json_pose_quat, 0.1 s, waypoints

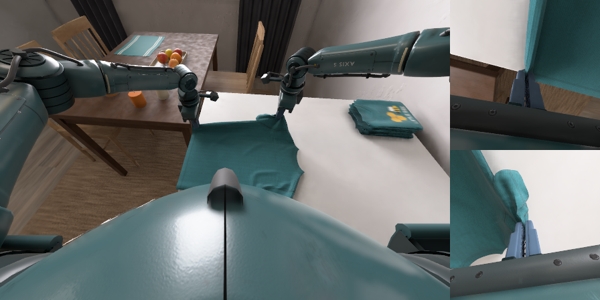R 570 -212 874, 15 -2 -99, 96 -24 15, 4. L 565 119 826, 10 -1 -99, -99 9 -10, 4. Base. Head 0 54. Camera 102 0 1285, 58 0 -81, 0 -100 0
{"right": {"position": [0.570, -0.212, 0.874], "rotation": [0.055, 0.787, 0.613, 0.050], "gripper": 0.004}, "left": {"position": [0.565, 0.119, 0.826], "rotation": [0.035, -0.673, 0.738, -0.038], "gripper": 0.004}, "base": [0.000, 0.000, 0.000], "head": [0.001, 0.948]}

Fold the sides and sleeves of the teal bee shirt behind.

{"right": {"position": [0.562, -0.211, 0.876], "rotation": [0.061, 0.782, 0.618, 0.055], "gripper": 0.006}, "left": {"position": [0.562, 0.120, 0.828], "rotation": [0.035, -0.673, 0.738, -0.034], "gripper": 0.006}, "head": [0.002, 0.941]}
